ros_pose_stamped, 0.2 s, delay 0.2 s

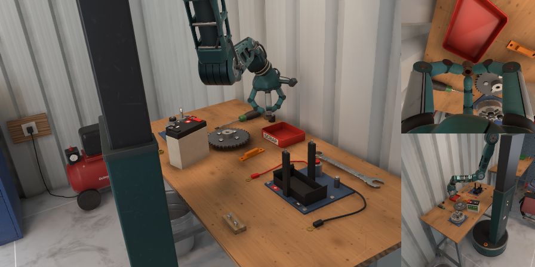R 364 297 81, 0 0 -100, -99 -17 0, 20, tips 0 -19 135, 16 9 136, -16 9 136. Base. Camera -140 -801 573, 21 89 -41, 95 -28 -11
pose: {position: {x: 0.3643, y: 0.2967, z: 0.0807}, orientation: {x: -0.764, y: 0.645, z: 0.001, w: 0.000}}
gripper: {position: 0.0204}
thumb: {thumb_x: 0.0000, thumb_y: -0.0190, thumb_z: 0.1351}
index: {index_x: 0.0155, index_y: 0.0090, index_z: 0.1363}
middle: {middle_x: -0.0162, middle_y: 0.0093, middle_z: 0.1359}
base: {forward: 0.0000, left: 0.0000, turn_left: 0.000}

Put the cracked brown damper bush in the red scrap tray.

pose: {position: {x: 0.3893, y: 0.2563, z: 0.0749}, orientation: {x: -0.671, y: 0.741, z: -0.001, w: -0.001}}
gripper: {position: 0.0056}
thumb: {thumb_x: 0.0000, thumb_y: -0.0140, thumb_z: 0.1320}
index: {index_x: 0.0051, index_y: 0.0030, index_z: 0.1291}
middle: {middle_x: -0.0062, middle_y: 0.0033, middle_z: 0.1289}
